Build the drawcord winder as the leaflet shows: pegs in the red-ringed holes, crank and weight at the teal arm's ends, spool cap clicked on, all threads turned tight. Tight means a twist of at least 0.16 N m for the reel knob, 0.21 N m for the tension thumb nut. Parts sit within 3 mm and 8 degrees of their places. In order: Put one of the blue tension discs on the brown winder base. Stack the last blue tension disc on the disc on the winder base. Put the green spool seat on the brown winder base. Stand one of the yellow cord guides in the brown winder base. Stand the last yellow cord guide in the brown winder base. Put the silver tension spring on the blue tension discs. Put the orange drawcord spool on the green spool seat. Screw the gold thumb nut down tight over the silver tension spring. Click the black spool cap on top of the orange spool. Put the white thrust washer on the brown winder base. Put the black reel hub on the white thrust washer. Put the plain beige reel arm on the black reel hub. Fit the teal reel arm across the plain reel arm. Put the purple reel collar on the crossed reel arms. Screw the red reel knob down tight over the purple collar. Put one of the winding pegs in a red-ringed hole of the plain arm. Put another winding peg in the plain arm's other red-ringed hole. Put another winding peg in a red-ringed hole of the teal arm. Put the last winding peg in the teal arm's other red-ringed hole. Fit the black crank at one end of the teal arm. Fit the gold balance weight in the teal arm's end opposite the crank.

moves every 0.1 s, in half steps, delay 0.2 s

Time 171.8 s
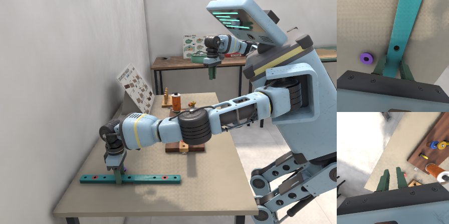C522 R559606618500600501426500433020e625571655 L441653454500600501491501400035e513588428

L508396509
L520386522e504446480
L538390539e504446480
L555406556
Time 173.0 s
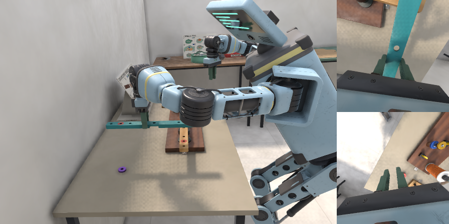C522 R559606618500600501426501433020e624571655 L473609488499600500493500400035e514570425

L589522590
L578526581
L562532563
L541536542
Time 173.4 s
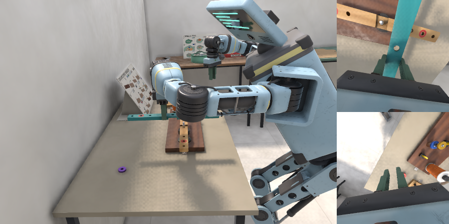C522 R559606618500600501426500433020e625571655 L492612508499600500494500400035e511571436

L520534520501500498500e497510516
L506524505
L500514500
L500506500
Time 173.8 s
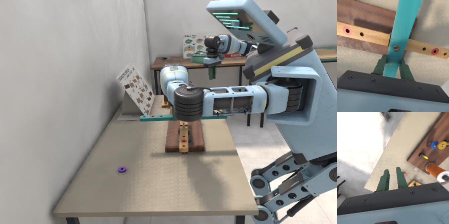C522 R559606618500600501426500433020e625571655 L499620516500600500494500400035e510573440

hold
L500500500
hold
L500500500
hold
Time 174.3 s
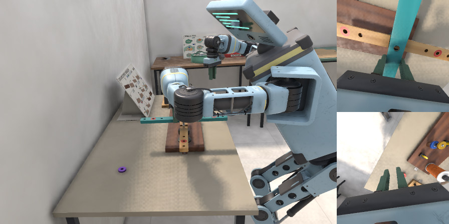C522 R559605618500600501426500433020e625571655 L499621516500600500494500400035e510574440

hold
L502500501
L503502500
L503506500
L500508500501498498500
L500510500
L500510500
